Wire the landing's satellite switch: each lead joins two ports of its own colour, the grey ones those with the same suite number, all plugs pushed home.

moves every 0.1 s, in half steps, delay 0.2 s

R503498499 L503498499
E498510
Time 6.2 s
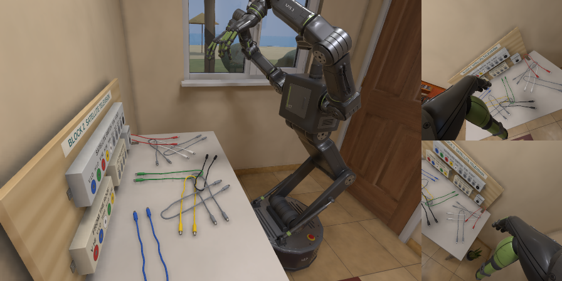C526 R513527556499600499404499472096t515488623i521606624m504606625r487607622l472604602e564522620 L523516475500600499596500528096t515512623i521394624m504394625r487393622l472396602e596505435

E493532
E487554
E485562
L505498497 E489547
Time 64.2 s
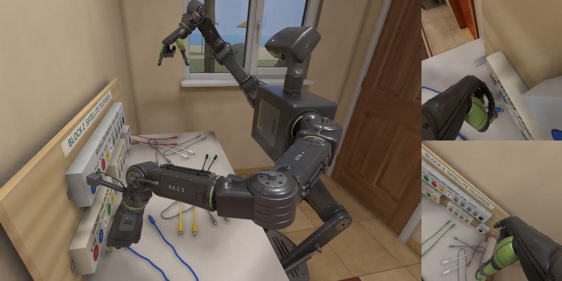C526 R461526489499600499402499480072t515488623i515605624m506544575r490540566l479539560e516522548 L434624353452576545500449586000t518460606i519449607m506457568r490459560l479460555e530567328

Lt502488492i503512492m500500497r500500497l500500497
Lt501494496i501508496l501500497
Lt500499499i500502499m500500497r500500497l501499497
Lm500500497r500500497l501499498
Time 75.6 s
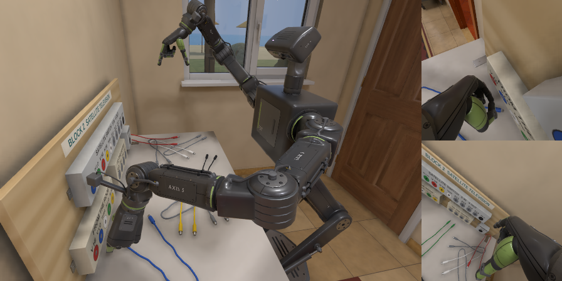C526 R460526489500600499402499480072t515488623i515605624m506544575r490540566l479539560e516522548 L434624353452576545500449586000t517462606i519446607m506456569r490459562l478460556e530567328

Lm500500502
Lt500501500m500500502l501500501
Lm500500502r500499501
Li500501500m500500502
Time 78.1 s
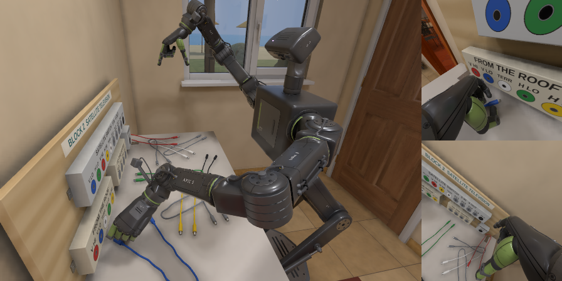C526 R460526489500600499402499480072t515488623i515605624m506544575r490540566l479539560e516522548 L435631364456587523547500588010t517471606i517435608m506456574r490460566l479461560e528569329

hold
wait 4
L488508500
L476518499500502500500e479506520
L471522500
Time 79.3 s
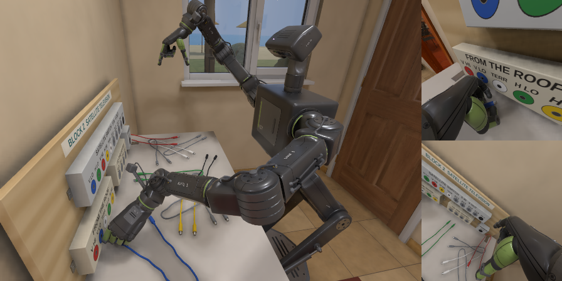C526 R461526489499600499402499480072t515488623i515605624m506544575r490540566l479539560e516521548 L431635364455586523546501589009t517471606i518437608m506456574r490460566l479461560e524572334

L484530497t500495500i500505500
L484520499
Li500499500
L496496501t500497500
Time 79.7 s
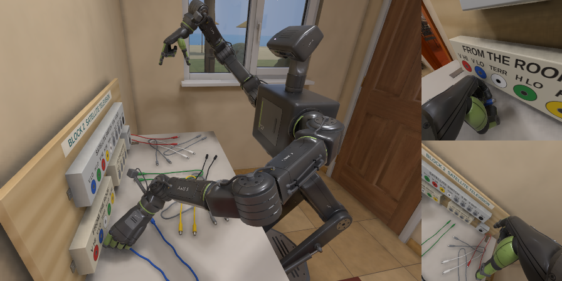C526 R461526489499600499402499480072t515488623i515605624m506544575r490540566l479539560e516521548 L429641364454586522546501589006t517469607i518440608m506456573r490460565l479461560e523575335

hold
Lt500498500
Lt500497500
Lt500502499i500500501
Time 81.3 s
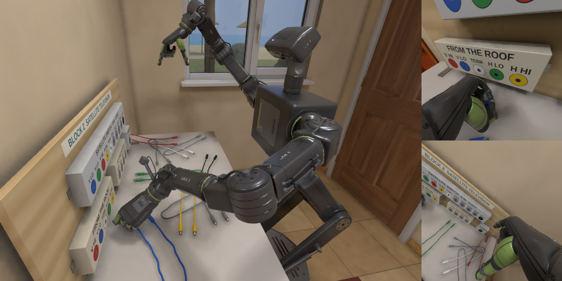C526 R460526489499600499402499480072t515488623i515605624m506544575r490540566l479539560e516522548 L435637384461586532564500577000t518462605i519442608m506456565r490460558l479460553e521572336

L524498570500520500500r500498499
L522502562500518500500l500499499
L518510551500514500500
L516514540500512500500
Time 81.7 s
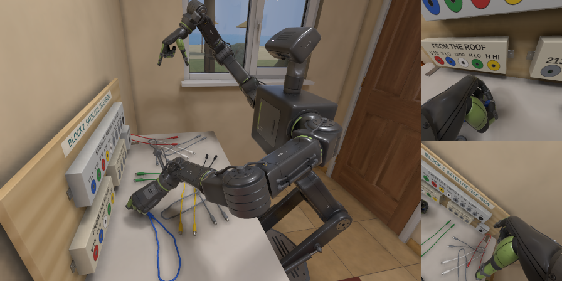C526 R460527489500600499402499480072t515488623i515605624m506544575r490540566l479539560e516522548 L440637400467587537575500566000t517462605i518442608m506455562r490458556l478459551e519572340

L513516533500510500500t501496498i501505497e491508514
L508510518t500499499i500502499
L503502505502502500500t500501500i500499500
Lt500503500i500497500
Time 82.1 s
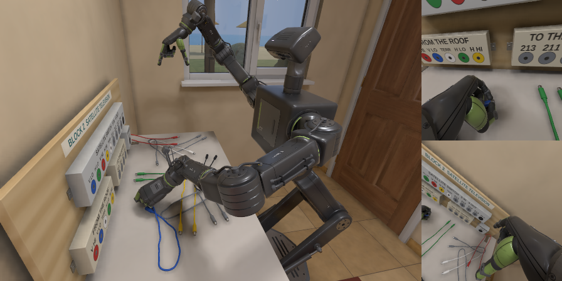C526 R460526489500600499402499480072t515488623i515605624m506544575r490540566l479539560e516522548 L443641408470587540580500560000t517463605i518442608m506455562r490458556l478458551e517574342

Lt500505501i499494500
Lt500508502i499494500m500501505r500500503l501502504
Lt500505501m500502507r500501503l500501503
Lm500502508r500502507l501502506
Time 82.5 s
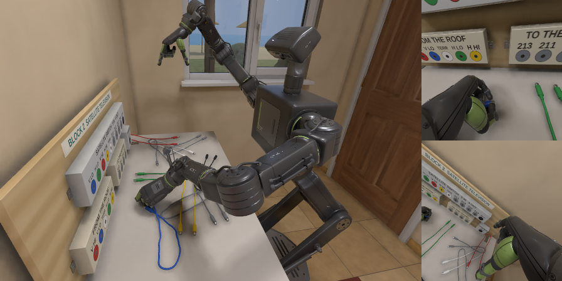C526 R460527489500600499402499480072t515488623i515605624m506544575r490540566l479539560e516522548 L443641408470586540580500559004t517466606i518438608m506455562r490458556l478458551e517575342

L502496498m500500506r500501505
L504482499m500499505r500501504l500500503
L507466497r500500502l500500502
L518462493r500500502l500500502
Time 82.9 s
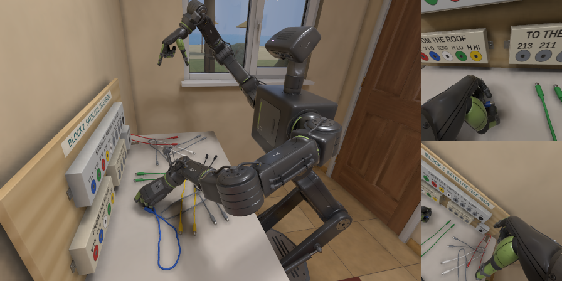C526 R460527489500600499402499480072t515488623i515605624m506544575r490540566l479539560e516522548 L444640408470587540580500560009t517470607i518435608m506457571r490459562l479461557e517574342

L531466488m500500501r500500502
L533470487r500500502e515476479
L531478488
L520486494
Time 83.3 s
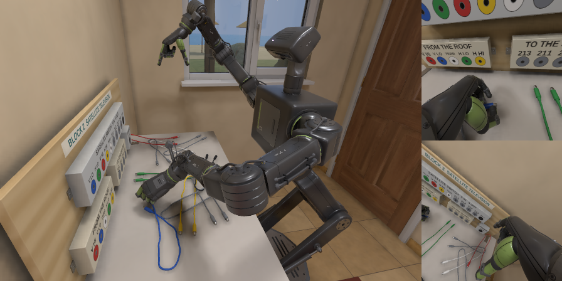C526 R460527489500600499402499480072t515488623i515605624m506544575r490540566l479539560e516522548 L448633407470586540580500560009t517470607i517435608m506456574r490460565l478461559e520569338

hold
L500498498
hold
hold
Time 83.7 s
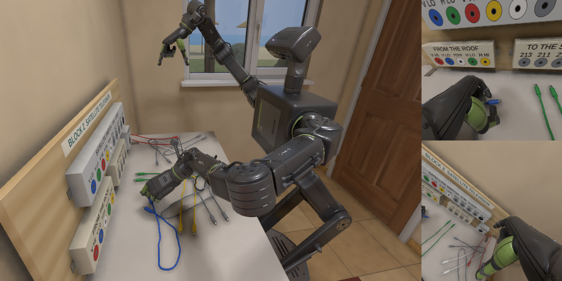C526 R460527489500600499402499480072t515488623i515605624m506544575r490540566l479539560e516522548 L451631406470586540580500559009t517470607i518435608m506457574r490460566l478461559e521568336

hold
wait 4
L497506495500508500500
L490516490500516500500
L488522487500518500500
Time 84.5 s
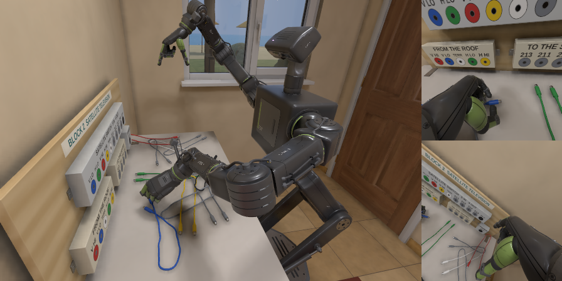C526 R460527489500600499402499480072t515488623i515605624m506544575r490540566l479539560e516522548 L451631406471586541581500559009t517470607i518435608m506457574r490460566l478461559e522568336

L490522488500518500500
L493522492500512500500
L499522496500506500500
L500522498
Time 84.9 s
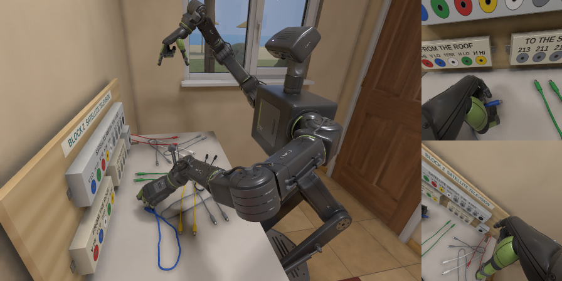C526 R460527489500600499402499480072t515488623i515605624m506544575r490540566l479539560e516522548 L448636403476587544588500548009t517470607i517435608m506457574r490460566l478461559e523570334

L502520498
hold
L504508501
Lt500495500i500505500
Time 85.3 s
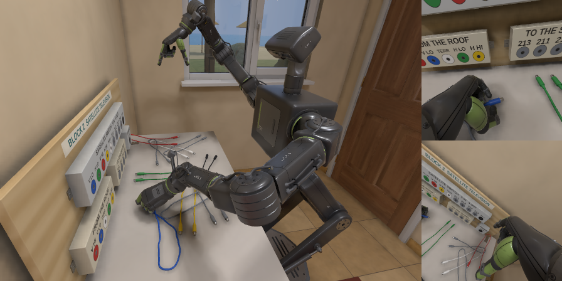C526 R461526489499600499402499480072t515488623i515605624m506544575r490540566l479539560e516522548 L448640403477587544589500546009t517470607i518435608m506457574r490460565l478461559e524573334

hold
Li501505500
L504508501i501505500
Li501505500
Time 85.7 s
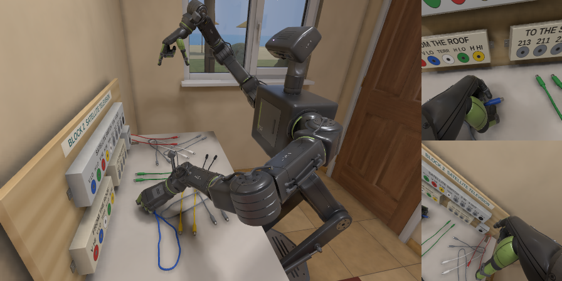C526 R460527489499600499402499480072t515488623i515605624m506544575r490540566l479539560e516522548 L448640403477587543589501546003t517466607i518439608m506457574r490460565l478461559e523573334

Lt500503500i500505500
Lt500499498i500503498
Lt501491494i501508494m500500498r500500498l501500498
Lt502483490i503513490m500500497r500500497
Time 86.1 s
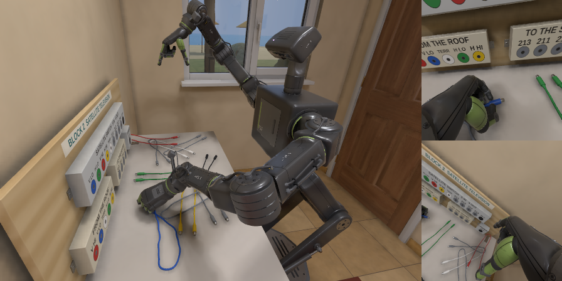C526 R461527489500600499402499480072t515488623i515605624m506544575r490540566l479539560e516522548 L448640403477587543589501546002t517467607i519444608m506457574r490460565l478461559e523573334

Lt503482490i504515490m500500497l501500497
Lt503481489i504517489m500500497r500500497
Lm500500497r500500497l501500498
Lm500500497l500500498
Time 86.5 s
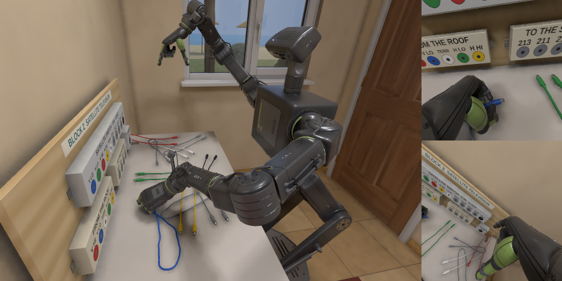C526 R460527489500600499402499480072t515488623i515605624m506544575r490540566l479539560e516522548 L447640403477587543589501546001t518466607i518443608m506456571r490460562l479461556e523573334

Lm500500497r500500497l500500498
hold
Lt502480487m500500497r500499497l500499498
L504498499
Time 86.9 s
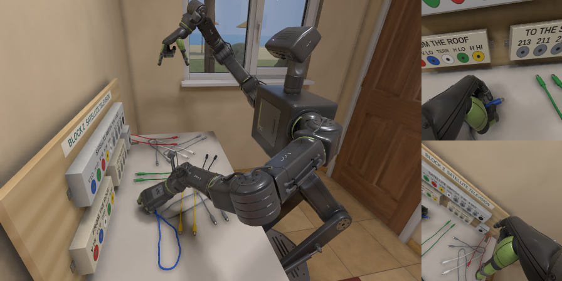C526 R460527489500600499402499480072t515488623i515605624m506544575r490540566l479539560e516522548 L447640403477587544589500546001t518467607i519444607m507456567r490460559l479461554e523573334

L504476499502496498500m500500497l500499498e501482496
L503448495505490497500i503516491m500499498r500499498e501464494
L503428486508476491500t501484490i502512494m500499498l500499498e501454494
L507426477511462488500t501489493i501507497m500499498
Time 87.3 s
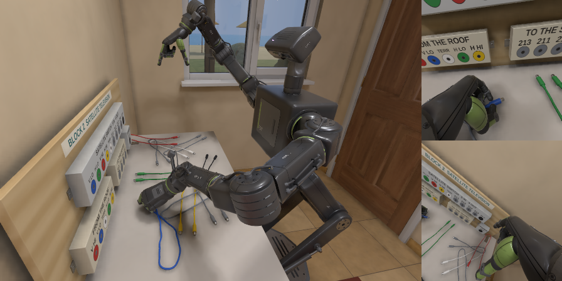C526 R460527489500600499402499480072t515488623i515605624m506544575r490540566l479539560e516522548 L448637403477587544588499548001t517467608i519444607m507456564r490459557l478460552e524569334

L508432469511456484500t502488493i500508496r499499499l500499499
L506442460513454484500t502492496i500508496r499498500
L506456452515452487500t500504503i499499502m500500503r500500502l501500502
L508470442517452487500t500500503i500500502m500501512r500502511l501503509e513484488
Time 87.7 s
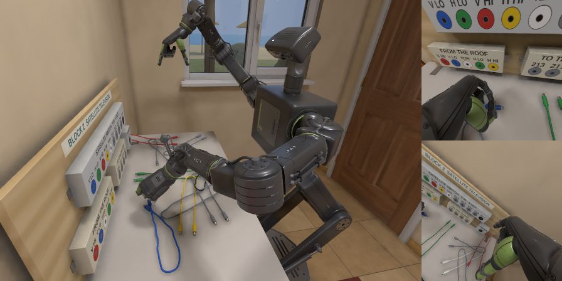C526 R461526489499600499402499480072t515488623i515605624m506544575r490540566l479539560e516522548 L448622397473586544570486570000t517460603i520449606m507455562r490458556l478458551e525561332

L508480432519452490500t500498502e520488482
L509490428520454492500r500501507e525496479
L509496447514468493500t501497498i501503498l500500502e517504485
L504494478505486497500t501498498m500500498r500500497l500499498e505502495
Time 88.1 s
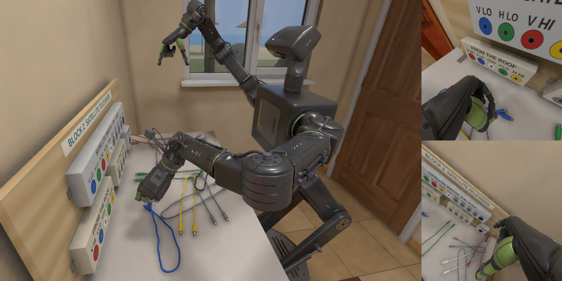C526 R460527489500600499402499480072t515488623i515605624m506544575r490540566l479539560e516522548 L449617384464582544539471587000t517460607i519448608m507456573r490460565l479461559e529559328

L500498498i500504498m500500497l501500497
Li500503499m500500497r500500497l501500497
Lt500498499m500500497r500499497l500499498
hold
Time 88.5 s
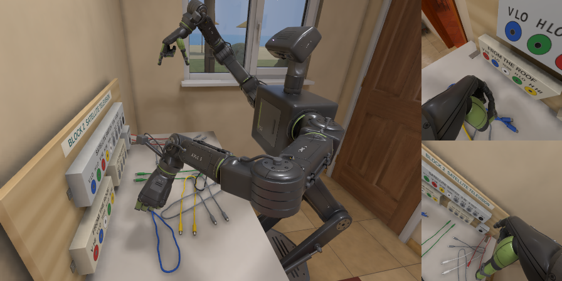C526 R460526489499600499402499480072t515488623i515605624m506544575r490540566l479539560e516522548 L450616379461581543528466590000t517460606i519449608m507456571r490460563l479461557e530559328

Lm500500498
Lt501499500i500501499
Lt500504501i499494500m500500502r500500502l500500501
Lt500509501i498488500m500499503l500500502
Lt500510502i498488500m499499504
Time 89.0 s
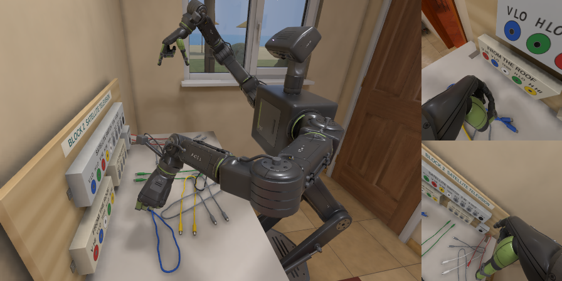C526 R460526489500600499402499480072t515488623i515605624m506544575r490540566l479539560e516522548 L450616379461582543529466590000t517462606i519446608m507456570r490459562l478460556e530559328

Lt500508501m500500502r500500502l500500502
Lt500503499m500500502r500500502
Lt500501499
Lm500500501r500501501
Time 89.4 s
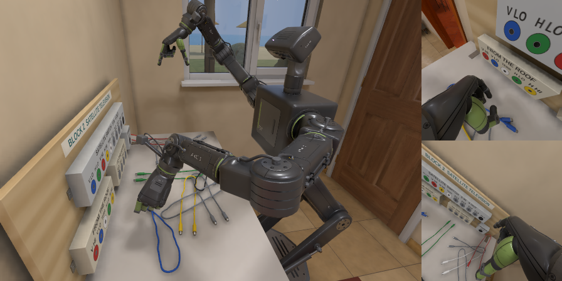C526 R460526489500600499402499480072t515488623i515605624m506544575r490540566l479539560e516522548 L450616379461582543529466590009t517470607i518436608m507456573r490459564l478460558e530559328

Lm500501501r500501501l501501501
hold
Lr500500501
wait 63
L502504511494512499500
L501512525489528496500
L501520537483540494500
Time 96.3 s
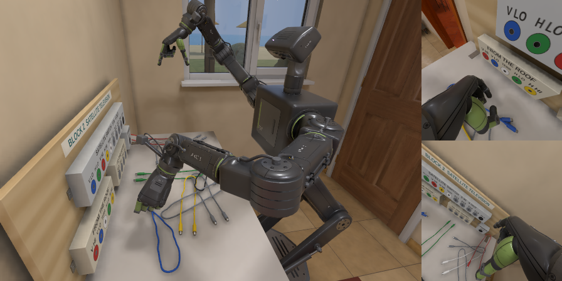C526 R460526489500600499402499480072t515488623i515605624m506544575r490540566l479539560e516522548 L450617380463582543532468589009t517470607i518436608m507457574r490460566l479461559e529559328

L501522543480546496500
L500524547478548497500e474496525
L500524547476548499500
L500524547475550501500
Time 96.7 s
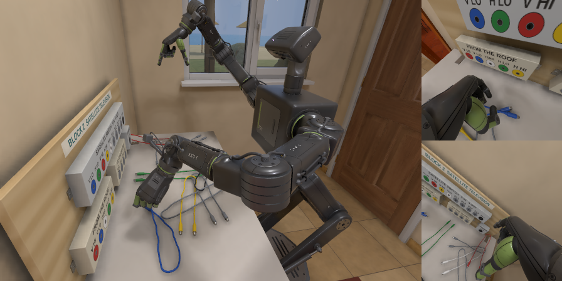C526 R460527489500600499402499480072t515488623i515605624m506544575r490540566l479539560e516522548 L450622389480590540559478578009t517470607i518436608m507457574r490460566l479461559e525560332

L501524545477548501500
L501524545478546506500
L501524543480544506500e478500528
L501518537482538507500e483500521
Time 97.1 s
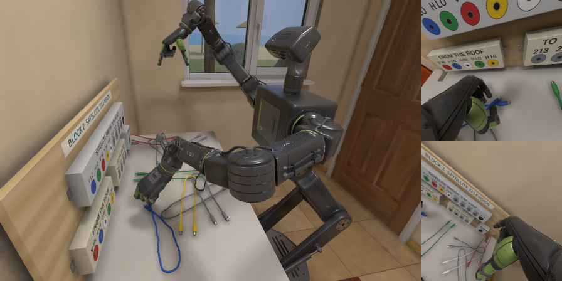C526 R460527489500600499402499480072t515488623i515605624m506544575r490540566l479539560e516522548 L450628399491596528584492554009t517470607i518436608m507457574r490460566l479461559e520560338

L501512527486528507500e489504514
L503506515493514503500
hold
hold
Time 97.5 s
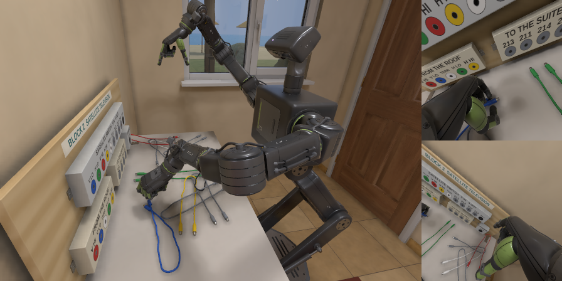C526 R460526489499600499402499480072t515488623i515605624m506544575r490540566l479539560e516522548 L450632405493598519594500535009t517470607i518436608m507457574r490460566l479461559e517561342

hold
L502498498
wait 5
L493508494
L486520491500498502500
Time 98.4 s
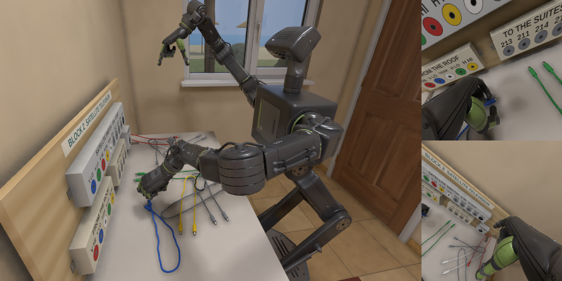C526 R460527489500600499402499480072t515488623i515605624m506544575r490540566l479539560e516522548 L450632405493598519594500535009t517470607i518436608m507457574r490460566l479461559e517561342

L484524490500496502500
L488522491500496500500
L493520494
L498520498
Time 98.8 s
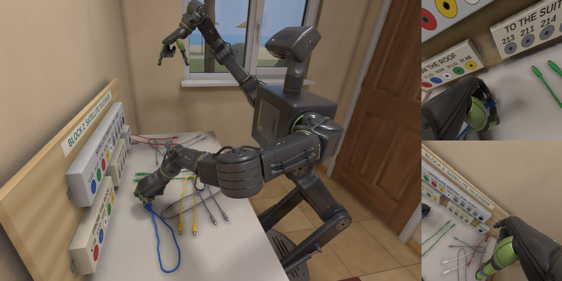C526 R460527489500600499402499480072t515488623i515605624m506544575r490540566l479539560e516522548 L447637403492598519593500537009t517470607i518436608m507457574r490460566l479461559e516564343

L502520498
L502516498
L502508498
L502502498
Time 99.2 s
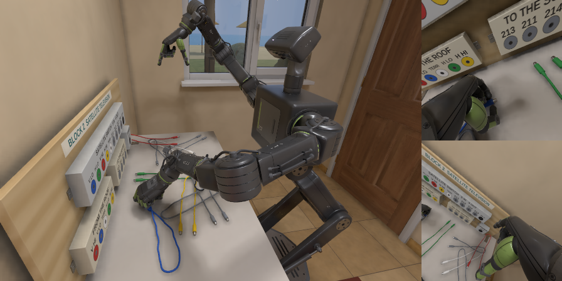C526 R460527489500600499402499480072t515488623i515605624m506544575r490540566l479539560e516522548 L446641403492598519593500537009t517470607i518436608m507457574r490460566l479461559e515567344

hold
Lt500495500i500505500
hold
Li500505500
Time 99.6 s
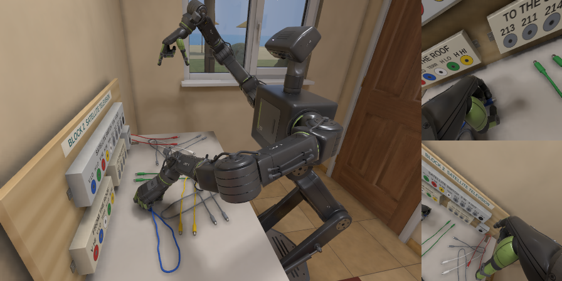C526 R460527489499600499402499480072t515488623i515605624m506544575r490540566l479539560e516522548 L446642403492598519593500537008t517470607i518436608m507457574r490460566l479461559e515567344

Li500505500
Lt500501500i500503500
Lt501499498i501504498r500500499
Lt501495496i501506495m500500497r500500497l500500498
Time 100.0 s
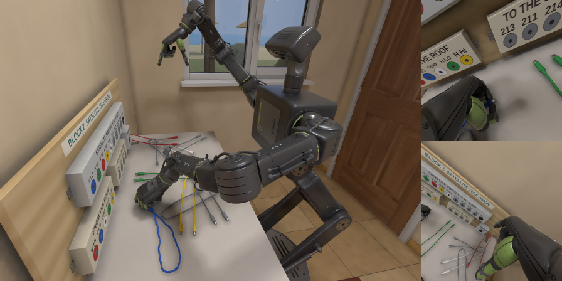C526 R460527489500600499402499480072t515488623i515605624m506544575r490540566l479539560e516522548 L446642403492598519593500537002t517467607i518442609m507457574r490460566l479461559e515567344

Lt501490494i502509494l501500497
Lt501491496m500500497r500500497
Lt501490496i502509496m500500497r500500497l501499497
Lm500500497r500500497
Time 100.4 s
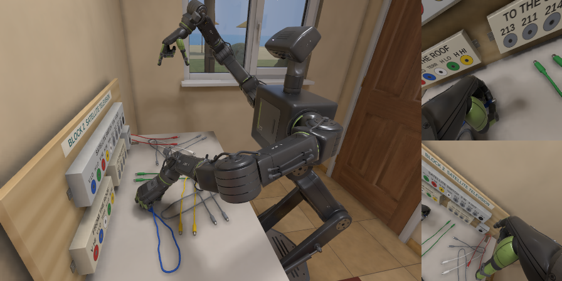C526 R460527489500600499402499480072t515488623i515605624m506544575r490540566l479539560e516522548 L446642403492598519593500537000t518465605i519443607m507457571r490460563l479461557e515567344

Li501510496m500500497r500500497l500500498
Li501510495m500500497r500500497l500500498
hold
Lm500500497r500499497l500499498
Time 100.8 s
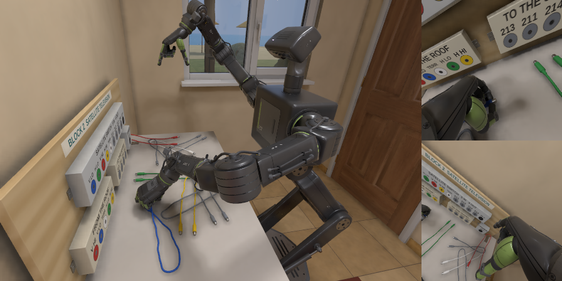C526 R460527489500600499402499480072t515488623i515605624m506544575r490540566l479539560e516522548 L446642403492598519593500537000t517465606i518443608m507457567r490460560l479460554e515567344

hold
hold
Lm500499498r499499499l500499499
hold
hold
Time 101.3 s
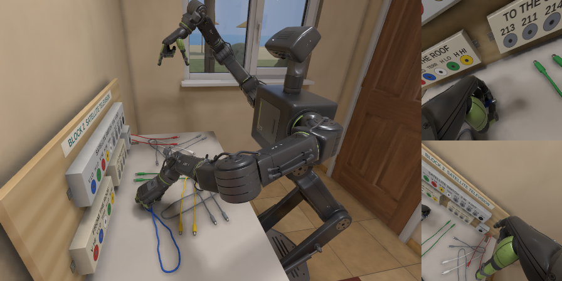C526 R460527489500600499402499480072t515488623i515605624m506544575r490540566l479539560e516522548 L446642403492598519593500537001t517465606i519443608m507456563r490458557l478458551e515567344

Lm500499499r500498499
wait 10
L510486512500506500500e497488504
L519476526500514500500e498478502
L526480540500522500500
L533494550500526500500
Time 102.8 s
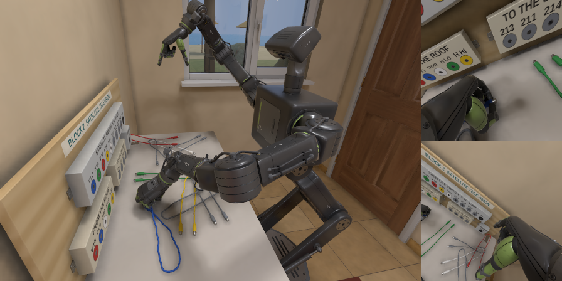C526 R460527489499600499402499480072t515488623i515605624m506544575r490540566l479539560e516522548 L448639406493598519595500532001t517465606i519443608m507455562r490457556l478458551e515565344

L532496554502526500500
L531502549502524500500
L525510538500520500500
L519516526500514500500t501493497i501508496
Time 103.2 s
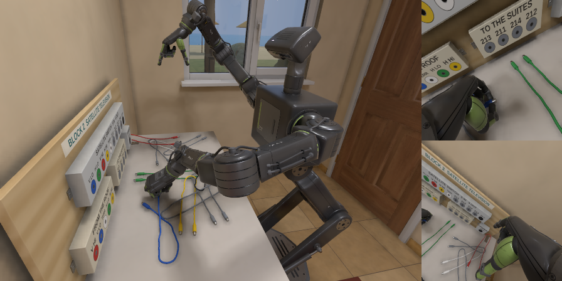C526 R460526489499600499402499480072t515488623i515605624m506544575r490540566l479539560e516522548 L454639416497598521599500516001t517465606i519443608m507455562r490457556l478458551e514565345

L511512515500508500500t500498499i500503499
Lt500501500i500499500
Lt500503500i500497500
Lt500505499i500495499
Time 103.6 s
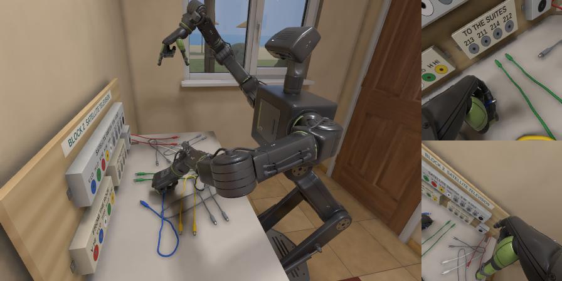C526 R460527489500600499402499480072t515488623i515605624m506544575r490540566l479539560e516522548 L457642421499598520600500507001t517466606i518443608m507455562r490457556l478458551e513567347

Lt500507500i499493499m500501505r500502503l500501501
Lt500503501m500502507r500501503l501502505
Li499497500m500501508r500502507l500501504
L502494498m500500506r500501504l500501503
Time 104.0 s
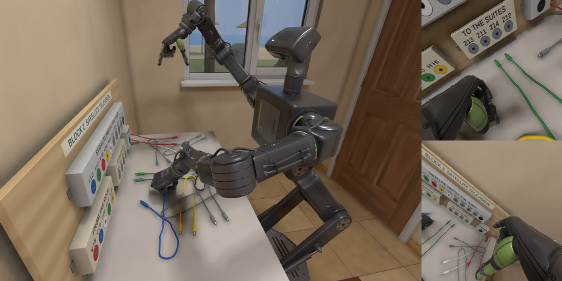C526 R460527489500600499402499480072t515488623i515605624m506544575r490540566l479539560e516522548 L457642421499598521600500507010t517472606i518437607m507456565r490458557l478459552e513567347

L503478496504500501500t500499500i500501500m500500505r500500502l500500502e504482493
L505464495508500502500r500500502
L512464490516500501500l501500502
L515472485526500501500r500500502
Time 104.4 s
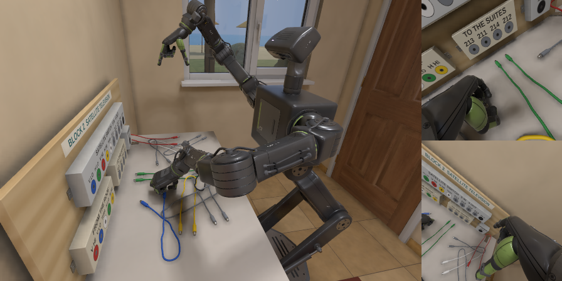C526 R460527489500600499402499480072t515488623i515605624m506544575r490540566l479539560e516522548 L457639421498597522600500507010t517471607i518435607m507456573r490459562l478460556e514564345

L518480481530500502500r500500502l500500502
L518484483528500502500
L513486486524500503500
L510488492518500502500r500501501l501500501
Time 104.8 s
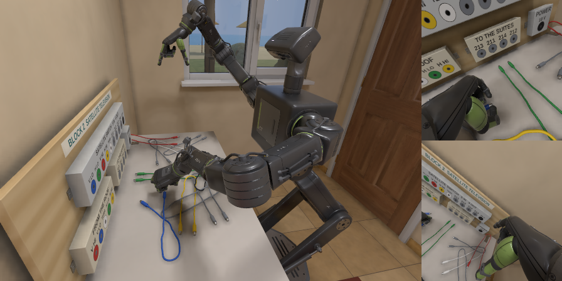C526 R460526489500600499402499480072t515488623i515605624m506544575r490540566l479539560e516522548 L460633418497592540600500507009t517471606i518436607m507457574r490459565l478460558e523567334

L507494495
Ll501501501
hold
hold
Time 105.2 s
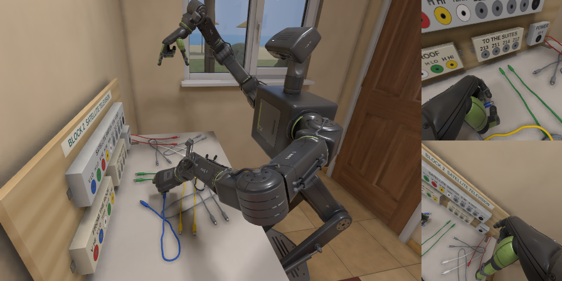C526 R460527489500600499402499480072t515488623i515605624m506544575r490540566l479539560e516522548 L462631417496587550600500507009t517471606i518436607m507457574r490460566l479461559e526568331

hold
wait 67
L497508487502498500500
L493518474502496500500
L492522470500494500500e508504493
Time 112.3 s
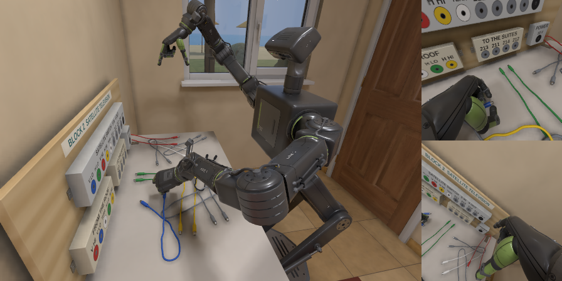C526 R460527489500600499402499480072t515488623i515605624m506544575r490540566l479539560e516522548 L461632416496587550600500508009t517471606i518436607m507457574r490460566l479461560e527569331

L492520472500494502500e505504497
L494520480e507514495
L498524489500498500500e502518500
L501522496e500514502
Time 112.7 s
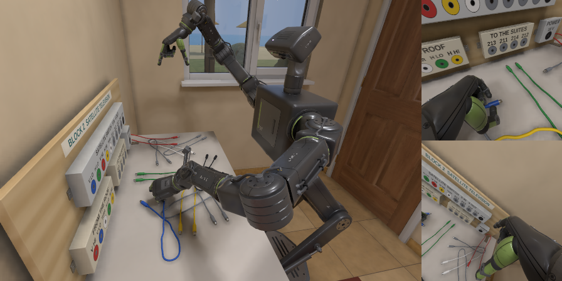C526 R460527489500600499402499480072t515488623i515605624m506544575r490540566l479539560e516522548 L459637411494587550599500511009t517471606i518436607m507457574r490460566l479461560e528571329

L502520500e499518504
L502512500e500510502
Le500502500
hold
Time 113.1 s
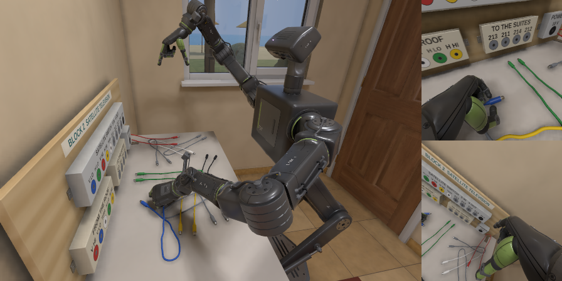C526 R460527489500600499402499480072t515488623i515605624m506544575r490540566l479539560e516522548 L459642411494586550599500512009t517471606i518436607m507457574r490460566l479461560e528574330

hold
hold
L502502500
L502504500t500495500i500505500
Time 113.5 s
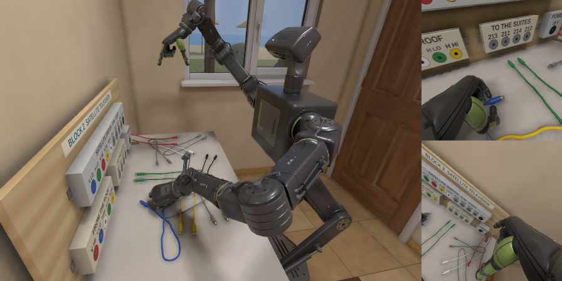C526 R460527489500600499402499480072t515488623i515605624m506544575r490540566l479539560e516522548 L459642411494587550599500512009t517471606i518436607m507457574r490460566l479461560e528574330

hold
L502502498i501505500
Li501505500
Li500502500
